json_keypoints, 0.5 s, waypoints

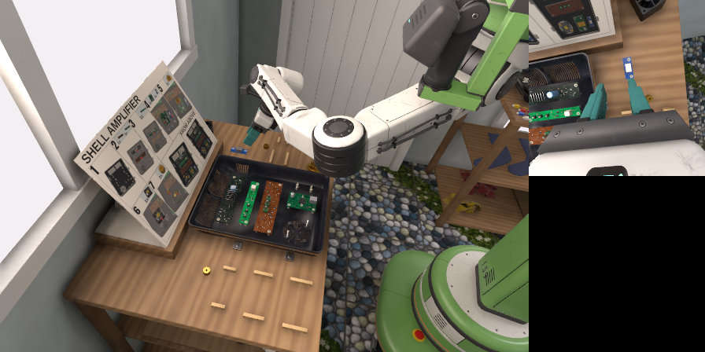R 847 30 99, 41 7 -91, 17 -98 0, 40. Base. Camera 548 789 778, 21 -66 -72, -93 -37 7
{"arm": {"points": [797.7, 20.7, 207.9, 841.3, 59.0, 98.7, 851.7, 0.1, 98.6]}, "base": [0.0, 0.0, 0.000]}

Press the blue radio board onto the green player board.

{"arm": {"points": [841.1, -3.8, 193.0, 884.7, 34.4, 83.7, 895.1, -24.5, 83.6]}, "base": [0.1, -0.1, 0.000]}
